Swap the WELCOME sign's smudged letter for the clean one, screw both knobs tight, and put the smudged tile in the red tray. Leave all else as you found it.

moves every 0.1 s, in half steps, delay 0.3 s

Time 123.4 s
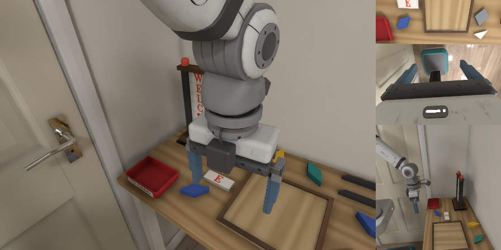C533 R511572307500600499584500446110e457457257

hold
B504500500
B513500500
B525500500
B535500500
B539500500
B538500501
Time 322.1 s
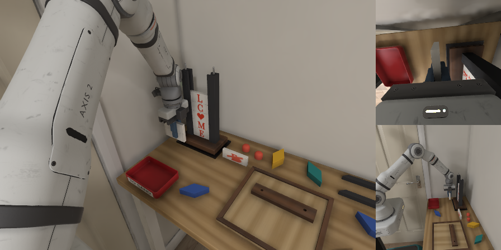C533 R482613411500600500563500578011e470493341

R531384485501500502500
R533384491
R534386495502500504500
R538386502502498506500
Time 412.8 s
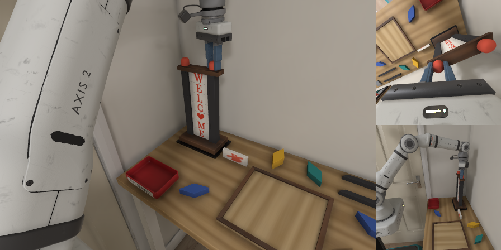C533 R517554411500600499460501592026e482482326

R498500501500628500500
R498500501500628500500
R498500501499630498500
R498500501499630498500
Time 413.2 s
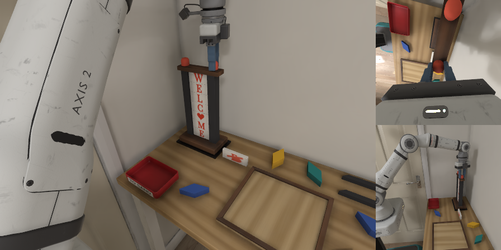C533 R517554411500600499547501588026e482482326

R498500501500628500500
R498500501502628499500
R500500500500628500500
R500500500500628500500
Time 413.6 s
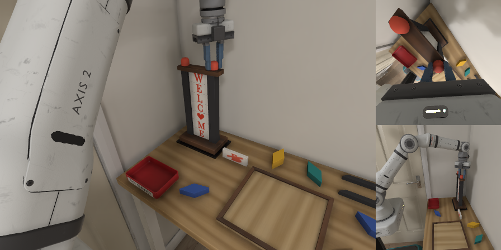C533 R517554411500600499598500518026e482482326

R500500500500628500500
R500500500500630500500
R500500500500630500500
R500500500500628500500
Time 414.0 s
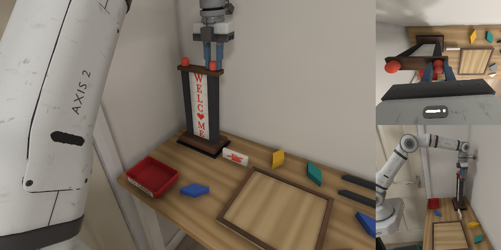C533 R517554411500600499576499435026e482482326

R500500500500628500500
R500500500500628500500
R500500500500628500500
R500500500500628500500
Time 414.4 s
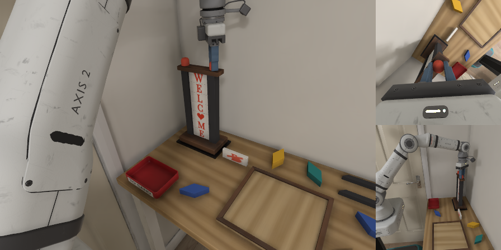C533 R517554411500600500506500400026e482482326

R500500500500626500500
R500500500500614500500
R500500500500598500500
R500500500500574500500
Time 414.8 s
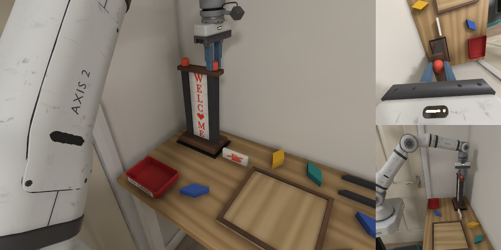C533 R517554411500600500419500441026e482482326

R500500500500550500510
R500500500500526500509
hold
hold
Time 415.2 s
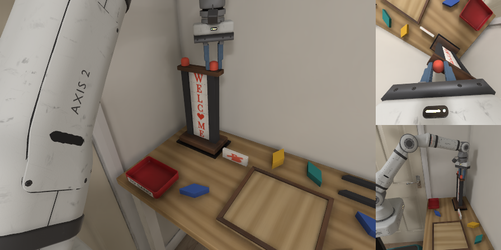C533 R517554411501600500400501506026e482482326

hold
hold
R500500500500456500500
R500500500500410500500
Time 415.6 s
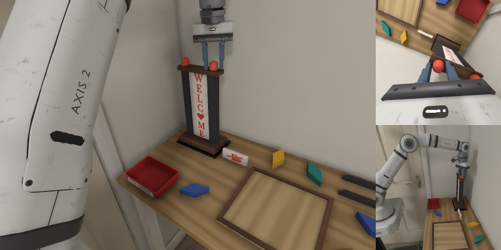C533 R517554411501600500402501518035e482482326

R500500500500386500500
R500498500500386500500
R500498500500386500500
R500500500500386500500
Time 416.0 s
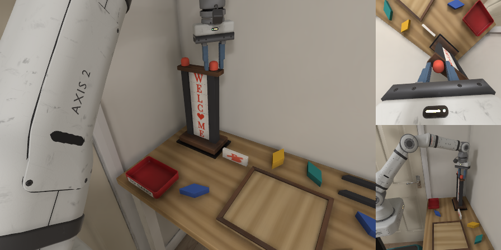C533 R517554411500600500402500479035e482482326

R500500500500386500500
R499500498500386500500
R499498498500384500500
R500498500500384500500
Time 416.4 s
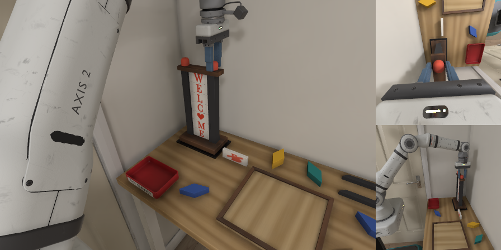C533 R517554411500600500439500421035e482482326

R500500500500386500500
R500500500500386500500
R500500500500386500500
R500498500500386500500
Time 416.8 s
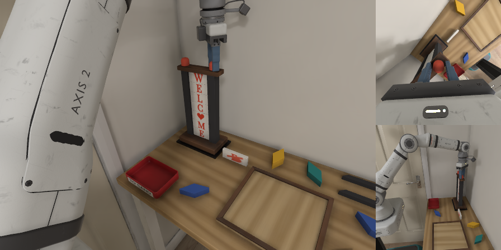C533 R517554411500600500525500403035e482482326

R500500500500386500500
R500500500500384500500
R499500498500384500500
R499500498500392500465
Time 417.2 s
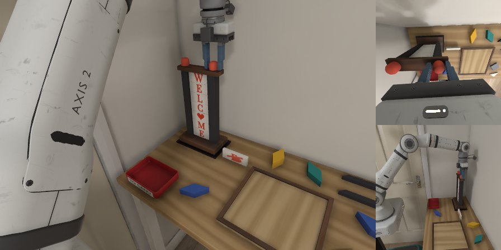C533 R517554411500600500587500450035e482482326

R500498500500430500500
hold
hold
R500500500
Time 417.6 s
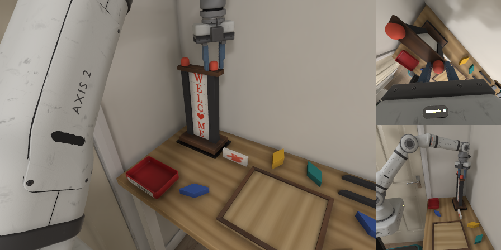C533 R517554411500600499597500524034e482482326

hold
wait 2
R500500500499542498500
R500500500499586498500
R500500500500608500500
